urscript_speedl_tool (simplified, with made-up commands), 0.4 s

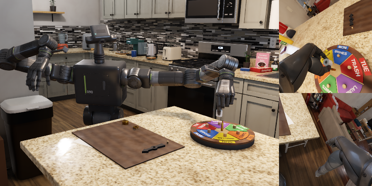R -464 291 1329, 0 100 0, -20 0 -98, 96, tips 15 -12 123, 21 106 124, 4 106 125, -13 107 122, -28 104 102. L 353 360 1174, 0 100 0, 32 0 95, 11, tips 15 -28 124, 16 -62 126, 7 -45 62, -10 -42 56, -22 -42 51. Base. Camera 484, 0 23 97, 100 -1 0

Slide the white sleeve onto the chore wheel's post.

right: speedl(in_tool([0.000, 0.000, 0.000, 0.00, 0.00, 0.00]), a=5)
right: rq_move(0)
right: set_thumb([0.000, 0.000, 0.000])
right: set_index([0.000, 0.000, 0.000])
right: set_middle([0.000, 0.000, 0.000])
right: set_ring([0.000, 0.000, 0.000])
right: set_little([0.000, 0.000, 0.000])
left: speedl(in_tool([-0.027, 0.021, 0.028, 0.00, 0.00, 0.00]), a=5)
left: rq_move(255)
left: set_thumb([0.000, 0.000, 0.000])
left: set_index([0.000, 0.000, 0.000])
left: set_middle([0.000, 0.000, 0.000])
left: set_ring([0.000, 0.000, 0.000])
left: set_little([0.000, 0.000, 0.000])
set_base([0.000, 0.000, 0.000])
